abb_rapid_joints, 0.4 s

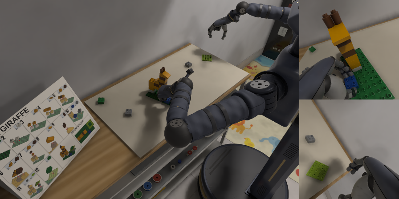R joints 91 70 -89 100 87 -55 5, 570 -339 133, 1 0 -100, 91 42 0, 60, tips 15 9 124, 23 84 125, 6 84 125, -10 40 66, -22 39 59. L joints 71 71 -89 130 38 -62 92, 476 237 36, 6 -25 -97, -97 -25 0, 26, tips 15 -27 124, 23 -67 125, 7 -68 125, -10 -41 60, -21 -40 54. Torso joints 572. Camera -72 937 889, 50 -51 -70, -71 -70 0
T_ROB_R: MoveAbsJ [91.3,70.4,-88.9,99.5,87.5,-55.0,5.1], vmax, fine, tool0;
T_ROB_R: g_MoveTo 60.2;
T_ROB_R: Set_thumb [15.1,9.2,124.5];
T_ROB_R: Set_index [23.3,84.5,125.2];
T_ROB_R: Set_middle [6.4,84.4,125.2];
T_ROB_R: Set_ring [-10.0,40.5,66.1];
T_ROB_R: Set_little [-21.7,39.4,59.1];
T_ROB_L: MoveAbsJ [71.3,70.9,-88.6,130.1,38.4,-62.1,91.7], vmax, fine, tool0;
T_ROB_L: g_MoveTo 25.8;
T_ROB_L: Set_thumb [15.1,-26.6,124.2];
T_ROB_L: Set_index [23.4,-67.2,125.3];
T_ROB_L: Set_middle [6.6,-67.7,124.8];
T_ROB_L: Set_ring [-9.9,-41.0,59.6];
T_ROB_L: Set_little [-20.9,-40.4,54.1];
Set_torso [572.0];

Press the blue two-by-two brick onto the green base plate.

T_ROB_R: MoveAbsJ [91.2,70.1,-89.0,99.2,87.5,-55.0,5.1], vmax, fine, tool0;
T_ROB_R: g_MoveTo 60.4;
T_ROB_R: Set_thumb [15.2,8.9,124.0];
T_ROB_R: Set_index [23.3,84.6,125.1];
T_ROB_R: Set_middle [6.3,84.0,125.5];
T_ROB_R: Set_ring [-10.0,40.6,65.4];
T_ROB_R: Set_little [-21.5,39.4,59.1];
T_ROB_L: MoveAbsJ [70.1,70.4,-89.1,129.2,36.9,-61.2,92.2], vmax, fine, tool0;
T_ROB_L: g_MoveTo 10.6;
T_ROB_L: Set_thumb [17.3,-54.6,114.2];
T_ROB_L: Set_index [21.5,-52.8,121.1];
T_ROB_L: Set_middle [6.0,-55.3,119.9];
T_ROB_L: Set_ring [-9.9,-41.9,57.1];
T_ROB_L: Set_little [-21.1,-40.9,51.8];
